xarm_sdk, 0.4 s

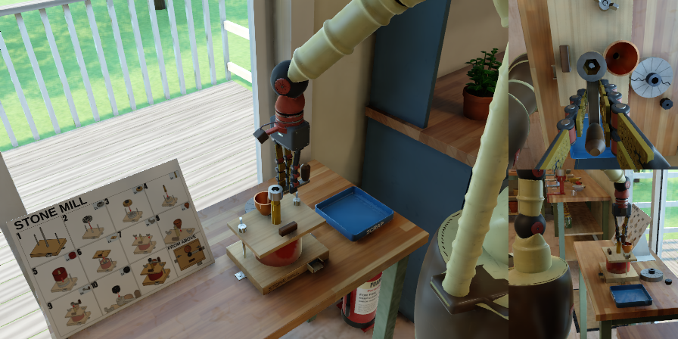R 360 406 229, 0 1 -100, 93 37 1, 17. Camera -508 666 892, 81 -16 -56, -23 -97 -5
arm.set_servo_cartesian([359.5, 406.2, 228.9, 179.7, -0.3, 111.5])
arm.set_gripper_position(111)

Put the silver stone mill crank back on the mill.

arm.set_servo_cartesian([359.3, 407.1, 228.0, 179.6, -0.1, 111.5])
arm.set_gripper_position(52)
